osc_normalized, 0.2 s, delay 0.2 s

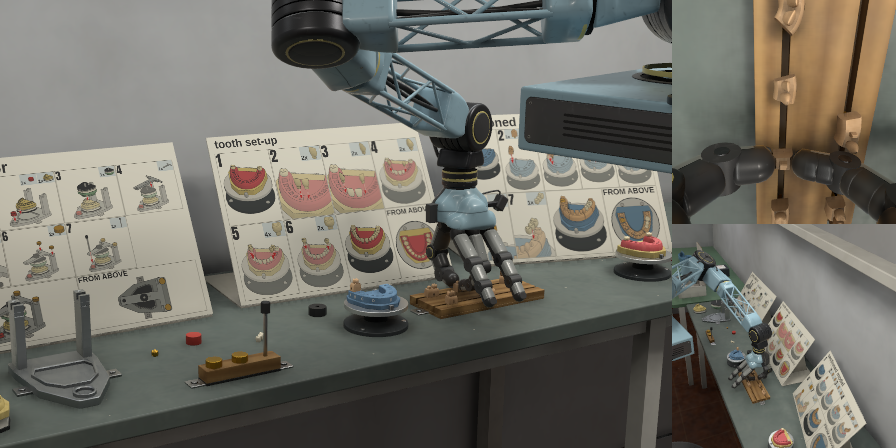R 498 -78 23, -4 1 -100, -96 27 4, 12, tips 0 -19 158, 30 125 157, 0 16 160, -30 125 157. Camera -631 1381 600, 68 -69 -25, -71 -70 1

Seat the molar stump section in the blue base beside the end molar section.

[0.000, 0.000, 0.000, 0.000, 0.000, 0.000, 1.00, 0.000, -0.001, -0.008, 0.000, -0.031, 0.025, 0.000, -0.003, -0.015, 0.000, -0.031, 0.025]
